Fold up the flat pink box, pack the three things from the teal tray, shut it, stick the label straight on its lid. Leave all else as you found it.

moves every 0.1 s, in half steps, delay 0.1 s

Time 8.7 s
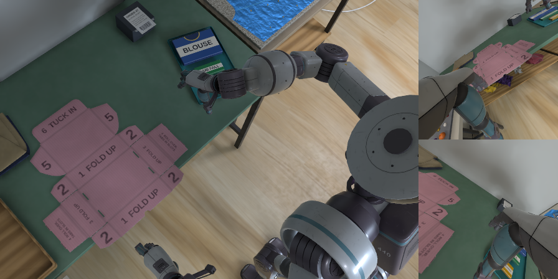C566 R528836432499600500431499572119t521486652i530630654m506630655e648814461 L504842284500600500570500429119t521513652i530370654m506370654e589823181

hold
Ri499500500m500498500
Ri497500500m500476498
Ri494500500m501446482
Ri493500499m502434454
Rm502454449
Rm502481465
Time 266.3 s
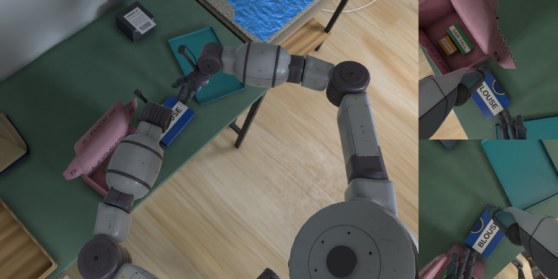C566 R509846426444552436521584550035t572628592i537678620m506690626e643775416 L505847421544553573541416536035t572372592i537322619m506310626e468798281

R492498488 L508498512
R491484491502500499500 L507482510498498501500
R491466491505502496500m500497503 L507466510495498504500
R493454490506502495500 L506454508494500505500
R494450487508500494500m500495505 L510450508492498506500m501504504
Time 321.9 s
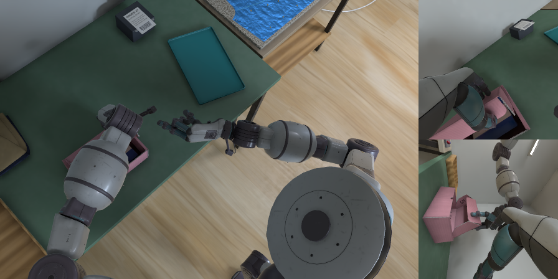C566 R510828404423526559438448442083t521486652i521624654m508555593e680846383 L465834392510599489567485428054t521479653i530405654m505405654e444774267

R486502560517504461500t500512501i500493500e479402611 L511520486516498515500t501497499
R486504560517504461500t500511501i500493499 L511522486516500515500
R486502560517504461500t500511500i500492499e465418582 L511524486516500517500m500502500
R487502559517504461500t500511500i500491500e459430569 L512526488517500514500
R487504557517502461500t500511500i500490500e454434563 L512528488517500514500
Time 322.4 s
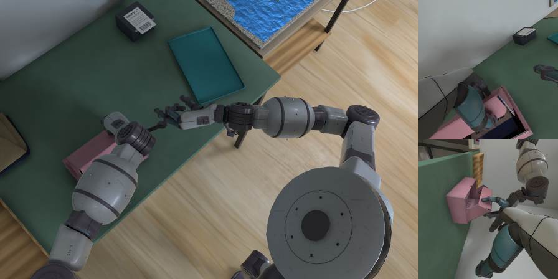C566 R507829420437538567423481439060t521503653i522612655m508555593e673825408 L467837389496600503569505427054t522479653i530405654m506405654e443778260

R486506560518502463500t500510500i500490500 L512530488516500515500
R486504560519500465500t500510500i500489500 L510528489516500515500
R486506560519496465500t500510500i500489500 L510530489516500515500t500497500
R486506561520494467500t500509500i501489500 L509530491516500515500e504530485
R486508561519494469500t500509500i501489500 L507530492515500513500e506528489
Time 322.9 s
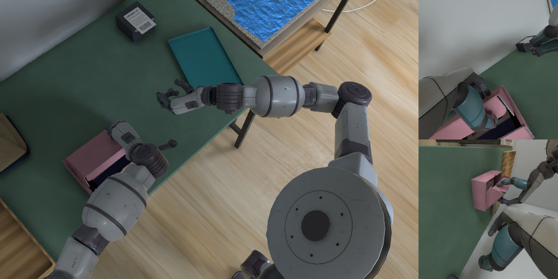C566 R504830436451543576423519439035t521519653i522595655m508555593e661811421 L469843387482596519566526430054t521479653i530405654m506405655e443786254

R486510561520492471500t500509500i501489500 L506528493510500508500e505524491
R486512561520488471500t500510500i500494500 L505526496503500501500t501498500i500499500m500501500
R488512560519486474500t500506500 L502520499489500490500t501497500m500501500
R488510560520486476500t501506498i502491498m500500498 L496512502480498481500m500501500
R489512562520484476500t500500499i500498500m500499500 L495506504476498476500t500496500
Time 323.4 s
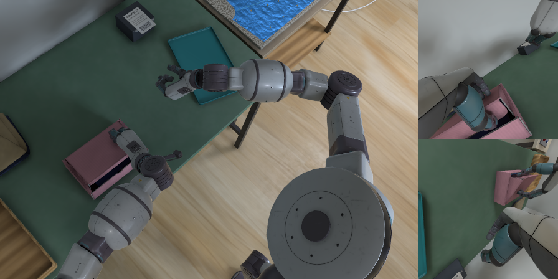C566 R501833453455541579439550439015t521533653i523582655m508555593e650805427 L471847385477594524565533431056t522481653i530404654m506404654e444790253

R489514562518482476500t500502500i500499500m500500501 L497506503473500475500m500501501e496470520
R486514561519480478500t500506499i500495499m500500499 L495506503472500473500t500495500
R488514560519480478500t500499501i500501500m500501500 L494506505472500473500t500493500
R489514562520480476500t500500501 L492508506474500472500t500494500m500500501
R489512562520480476500t500503499i500497499m500500499 L492514506474500472500t500489499i500504500m500502501e504484527
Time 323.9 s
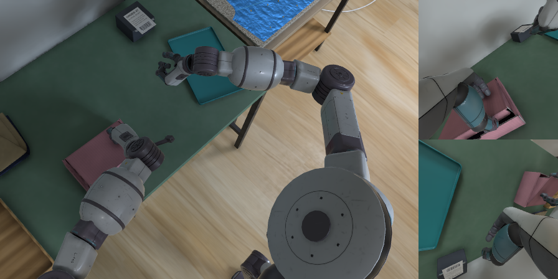C566 R498836469449536578463572442007t522538652i524576654m509554592e642801430 L471847385496600503569505427063t521487654i530403654m506402654e443784258

R487514563519480478500t501513497i502488497m500499496 L492520506476500476500t501479498i500509499m500504500
R488514565519480478500t500500501i500502500m500499501 L493520508480500481500t501475497i500513499m500507499
R492514563520482477500t500496502i499507502m500500502 L497520503484500485500t500503500i500497500m500499500
R490508560520482477500 L500518500489500490500
R490508560519480478500 L500512500493500494500i500489501
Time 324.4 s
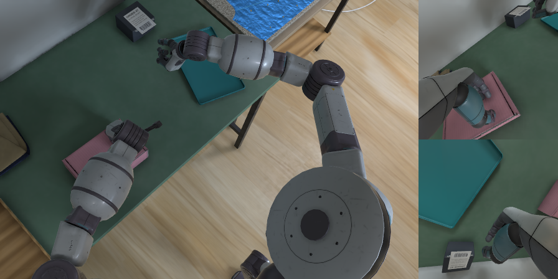C566 R495839487442534574491587452006t522539653i524577654m509554592e633798432 L470850386514598485567480429039t522468652i530412654m506407654e444782264

R490512560519480478500t500499500 Li501489501m500497501
R489518562520482477500 Li501489501m500497501
R486522561521482479500 Li501488502
R485530553522486490500 Li501487502m500497502
R486546542525492502500 Li501485502
